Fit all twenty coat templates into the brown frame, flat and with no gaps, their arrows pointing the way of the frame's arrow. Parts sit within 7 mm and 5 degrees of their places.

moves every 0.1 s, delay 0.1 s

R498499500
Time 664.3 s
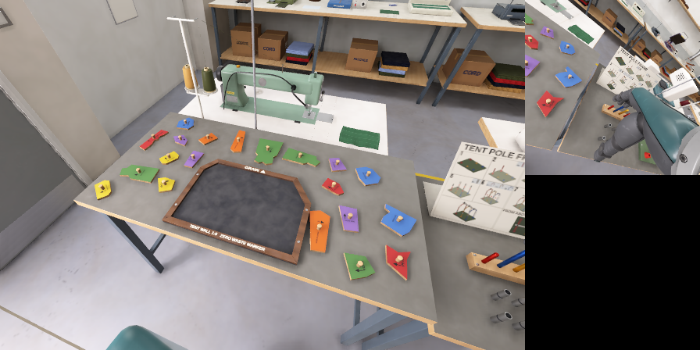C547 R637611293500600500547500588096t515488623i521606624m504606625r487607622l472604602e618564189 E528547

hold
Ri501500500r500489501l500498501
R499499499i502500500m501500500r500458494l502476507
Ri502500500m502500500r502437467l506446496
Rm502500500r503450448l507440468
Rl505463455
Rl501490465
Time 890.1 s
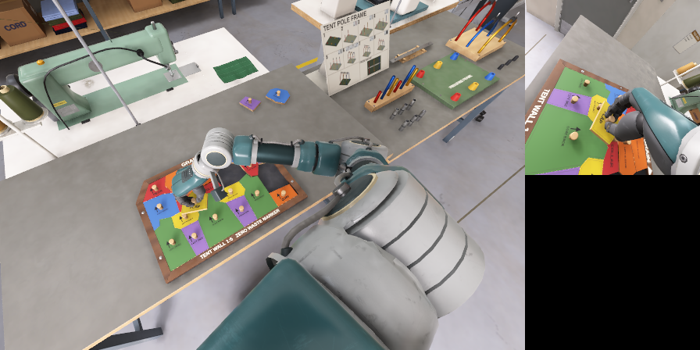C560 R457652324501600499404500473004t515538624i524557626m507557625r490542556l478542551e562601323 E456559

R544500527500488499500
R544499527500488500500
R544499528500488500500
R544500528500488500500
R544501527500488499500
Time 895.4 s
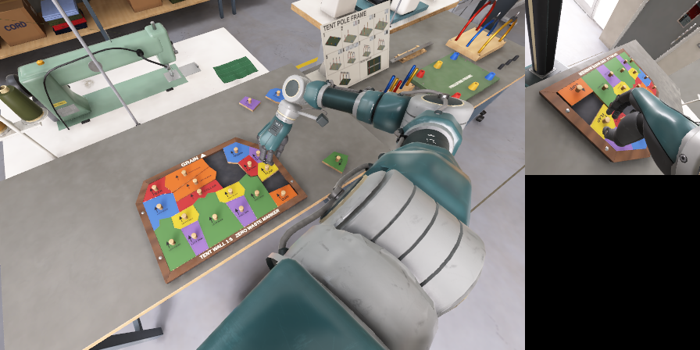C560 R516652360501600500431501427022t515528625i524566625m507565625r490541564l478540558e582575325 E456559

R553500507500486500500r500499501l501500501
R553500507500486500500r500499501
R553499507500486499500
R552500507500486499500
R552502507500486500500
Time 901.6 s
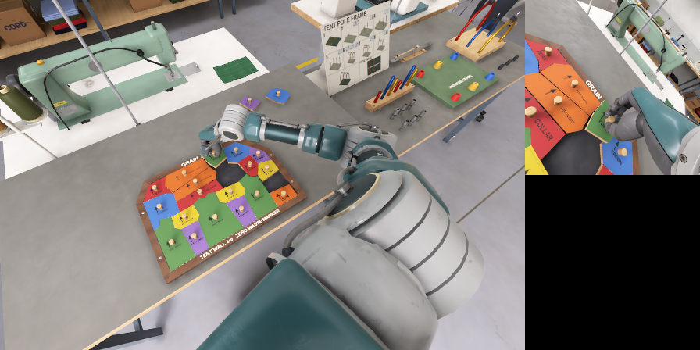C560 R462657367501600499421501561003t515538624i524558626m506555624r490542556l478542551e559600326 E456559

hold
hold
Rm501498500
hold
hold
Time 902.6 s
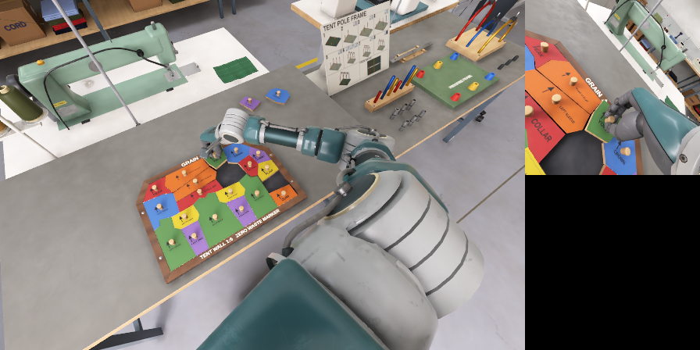C560 R462662367501600499423501563003t515538624i524557626m506555625r490543556l478542551e558602324 E456559

R500508499
R501507499
R500506498
R499503498
R497501498
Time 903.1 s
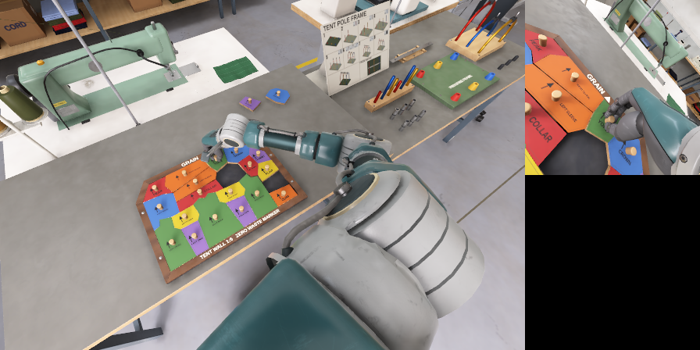C560 R462665367501600499423502564003t515538624i524557626m506555625r490543556l478542551e557603323 E456559

R497500499
R497500499
R498501498
hold
R499501498
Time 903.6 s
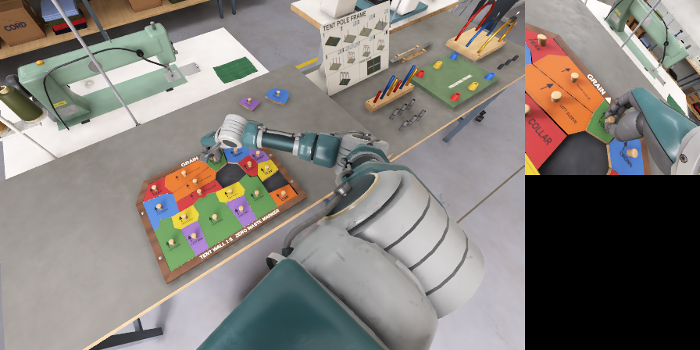C560 R461666368501600499423502564003t515537624i524557625m506554625r490543556l478542551e556604323 E456559

hold
R499501498
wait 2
R499500498t501506499i499495499m500499500
Rt500501500i500501500m500501500
Rt500499500
R499500498t500499500i500502500m500502500
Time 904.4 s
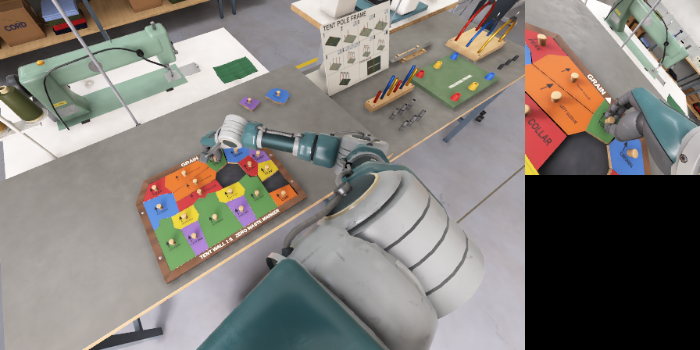C560 R461666368501600499423502564005t514536625i524557626m506555625r490543556l478542551e556604323 E456559

Rt501499500i500502500m500502500
R500498498t501498500i500503500m500503500
R500490498t502493499i500507500m500509500r500498503l500499503
R500480499t501493499m500510500r500497504
R501473500t500496499m500506500r500498506l501498506
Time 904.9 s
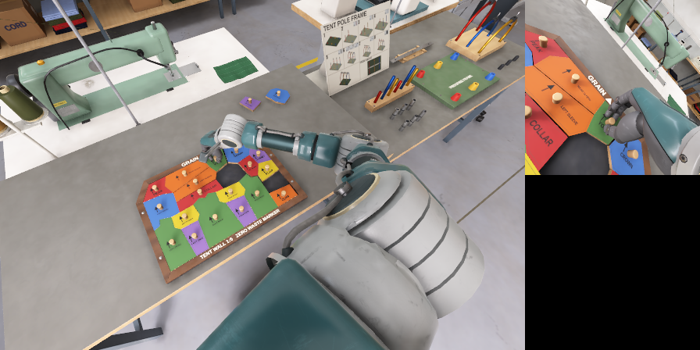C560 R461663367501600499423502564017t515530625i524563625m506562625r490542558l478541552e557603324 E456559

R502471499t500499500m500501500l500499503
R502469499501500500500l500500503
R500470499r500500502l500500502
R500481499t500501500r500500502
Rr500500502
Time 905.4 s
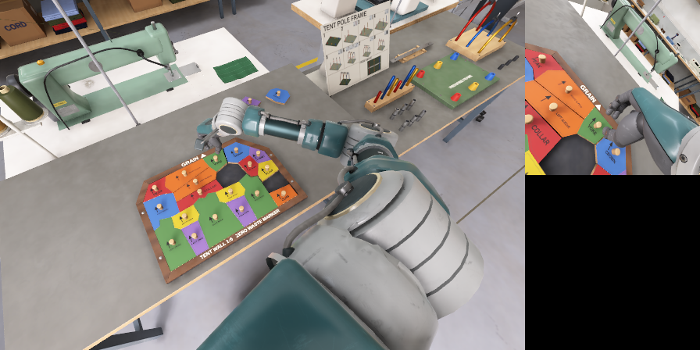C560 R461649368501600500423501564023t515528624i524565626m506565625r490540564l478540558e559598327 E456559

R500499499r500500502l500500501
hold
R500499498
Rl501499501 B501497500
B503490500
B505482500
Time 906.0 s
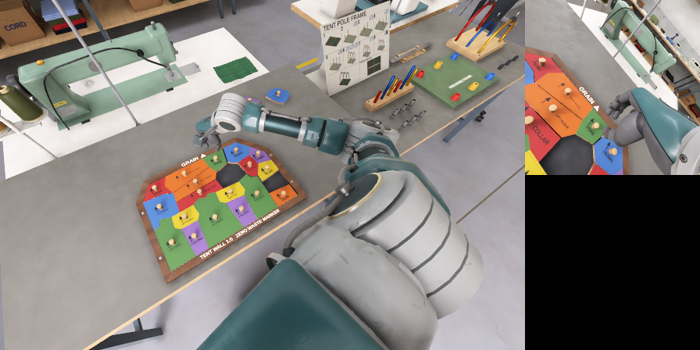C559 R462648368501600500423501564022t515528624i524565626m506565625r490540566l479539559e560598328 E456559

B507475500
B509468500
B511463500
B512458500
B512455500
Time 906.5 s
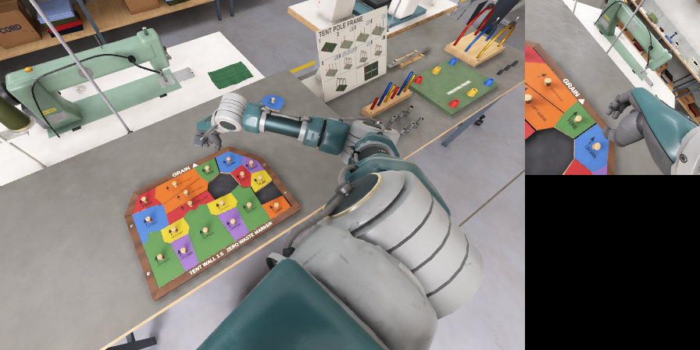C560 R462648368501600499423501564022t515528624i524565626m506565625r490540566l479539560e559598327 E456559

B513452500
B514451500
B514450500
B513451500
B513453500
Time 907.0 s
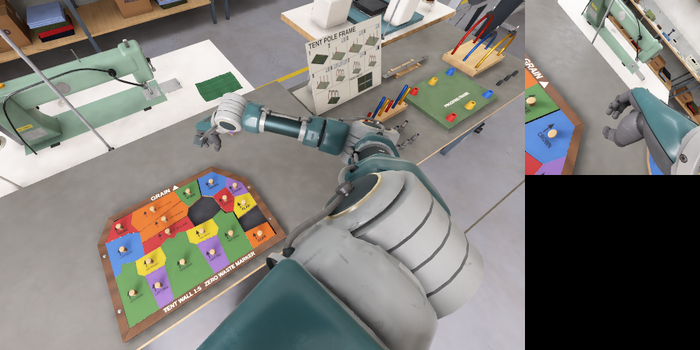C560 R462648368501600499423501564022t515528624i524565626m506565625r490540566l479539560e560598329 E456559

B512456500
B511460500
B510465500
B508471500
B506477500
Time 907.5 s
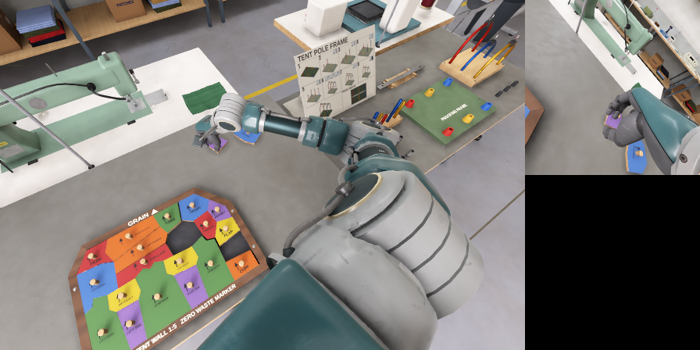C560 R461648367501600499423501564022t515528624i524565626m506565625r490540566l479539560e559598328 E456559

B504484500
B503491500
hold
hold
hold
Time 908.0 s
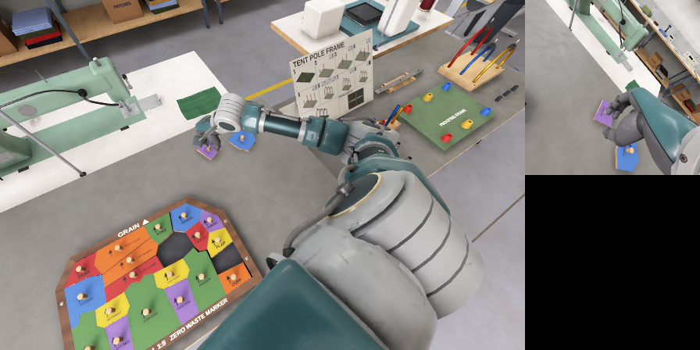C560 R461648367501600499423501564022t515528624i524565626m506565625r490540566l479539560e559598327 E456559

hold
hold
hold
hold
hold
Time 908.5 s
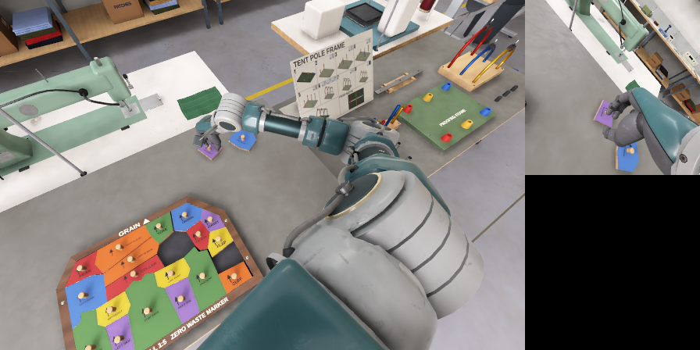C560 R461648368501600499423501564022t515528624i524565626m506565625r490540566l479539560e559598327 E456559

E502500
E517500
E545502
E580504
E612505
E634506
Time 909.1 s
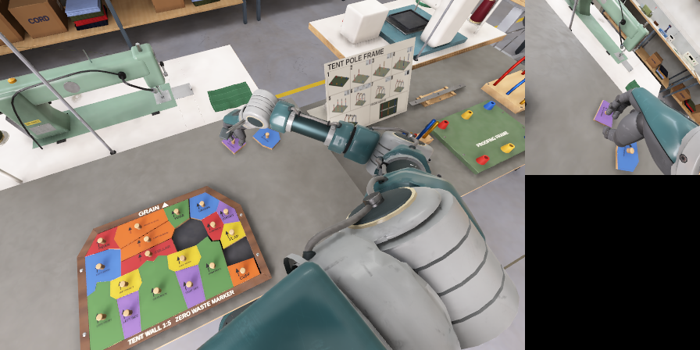C560 R498648374501600499443501582022t515528624i524565626m506565625r490540566l479539560e581598309 E471560

E642507
E635507
E614506
E581504
hold
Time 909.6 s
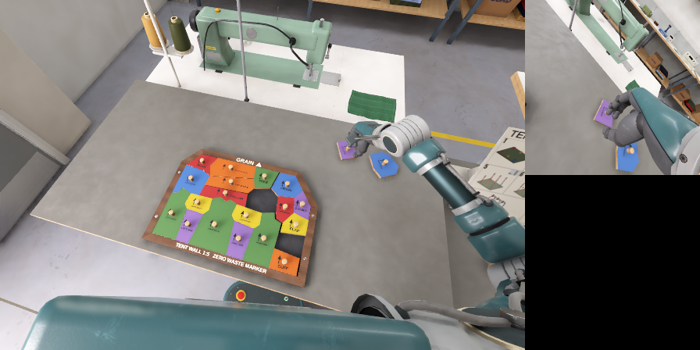C562 R584648347500600499505501600022t515528624i524565626m506565625r490540566l479539560e610597245 E509562

hold
hold
hold
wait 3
R501500499500501500500
R505501498500502500500
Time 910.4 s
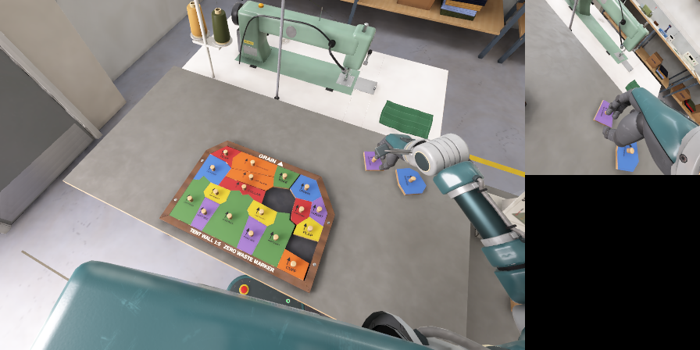C562 R592647341500600499512501599022t515528624i524565626m506565625r490540566l479539560e611597237 E513562

R514504497500505500500
R522506495500507500500
R531508493500510500500
R538510492500513499500
R542509492501514499500
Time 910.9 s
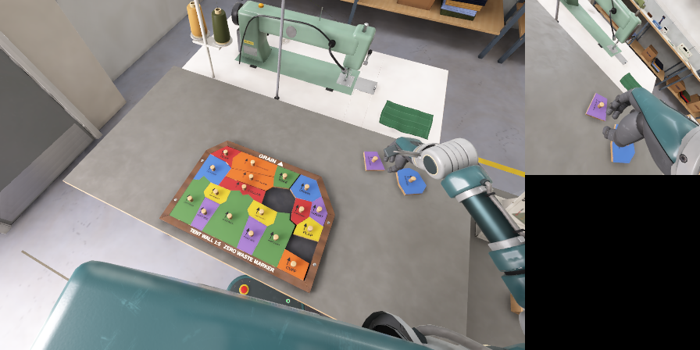C562 R603651339500600499524501597022t515528624i524565626m506565625r490540566l479539560e612596234 E513562

R541508492500514500500
R536507493500512500500
R529509494500510500500
R520509496500507499500
R511508497500504499500
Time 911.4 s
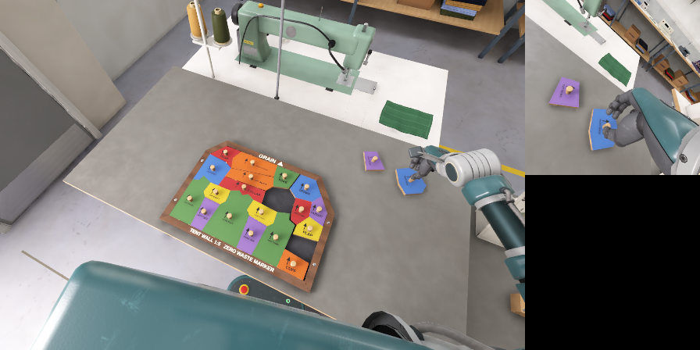C562 R622656336499600499545501589022t515528624i524565626m506565625r490540566l479539560e612596232 E513562

R504504498
hold
hold
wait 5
R498499500500501500500
hold
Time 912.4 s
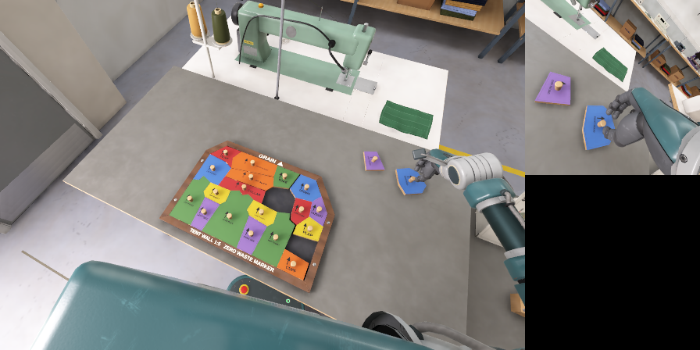C562 R624657335500600499547501588022t515528624i524565626m506565625r490540566l479539560e612596232 E513562

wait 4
R499499499
hold
hold
R499503499
R499507499
R499512499
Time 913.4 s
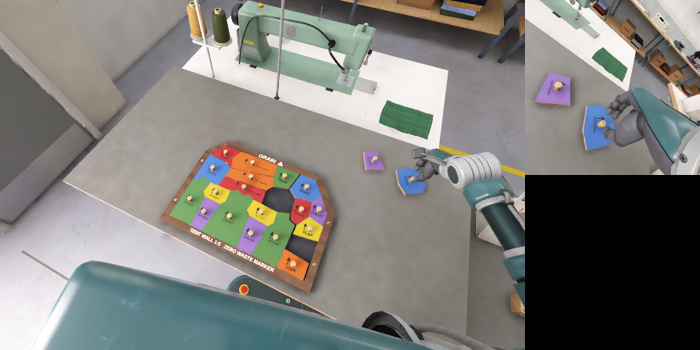C562 R624658335500600499547501588022t515528624i524565626m506565625r490540566l479539560e611597232 E513562

R500515499
R499515499
R499512500t500502500i500496500m500498501
R499508499t500504500i500494500m500496501
R499504499t500504500i500494500m500495500
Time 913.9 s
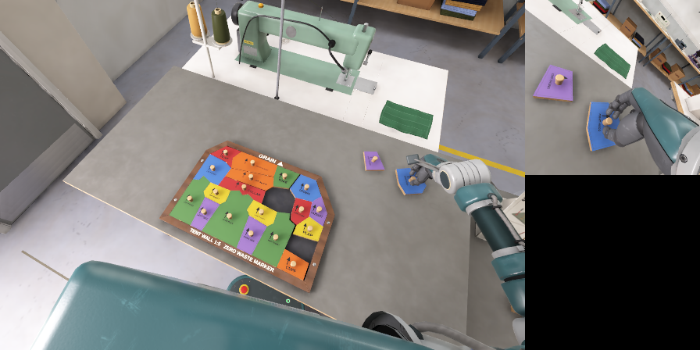C562 R625665335500600499547501588019t515529624i524563626m506564625r490540566l479539560e609600233 E513562

Rt500504500i500494499m500494499
Rt500504500i500494500m500494500
Rt500504500i500495500m500495500
Rt500499500i499500500m500495500
Rm500497500
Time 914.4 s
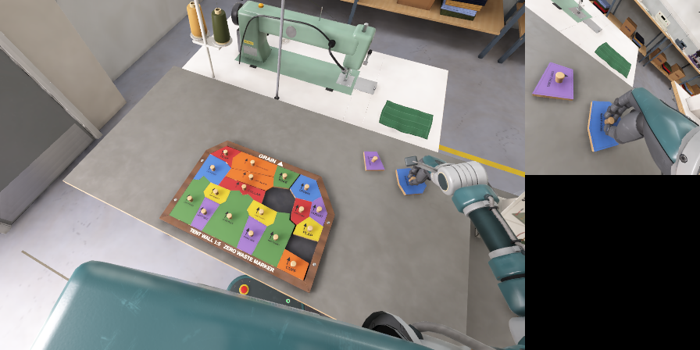C562 R625666335500600499547501588007t515534625i525556626m506556626r490540566l479539560e609600233 E513562

Rt500506499i499496499m500499499
Rt501512497i499493498m500498498r500500497l500500498
Rt500508498i500495499m500500499
R499498499t501507498i499495499m500498499r500500497l501500497
R499492499t501508497i499494498m500497498r500500497
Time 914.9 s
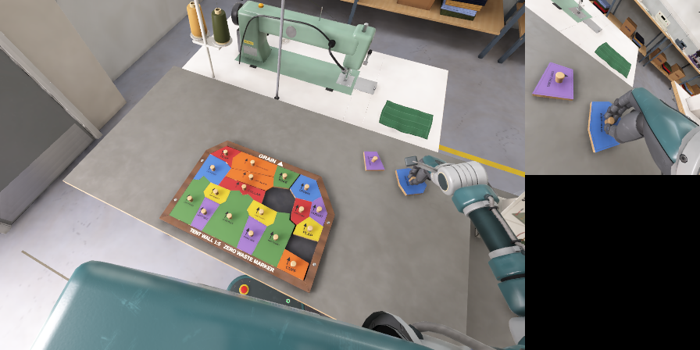C562 R625666335500600499547501588005t515535624i524555626m506556625r490540563l479539558e609600233 E513562

R498484499m500496498r500500497l501500497
R495476499500499500500t501507498r500500497
R491471498500497500500r500500497l500500498
R481472496500494500500
R470478495500491500500t502508498m499497499r500501498l500501498
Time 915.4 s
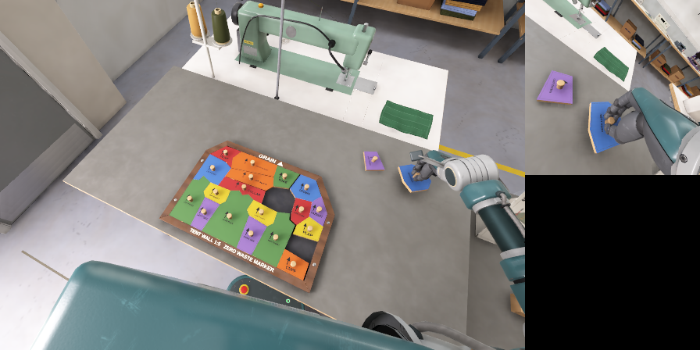C562 R622656335500600499545501589005t515535624i525554626m507555625r491540559l479539554e612595230 E513562

R458487493500488500500e505493493
R449495492500485500500e502496494
R445499491500484500500t502508498i498495498r499501499l500501499
R444500491500484501500t502509498i498494498
R444500491500484501500r499501499l500501499
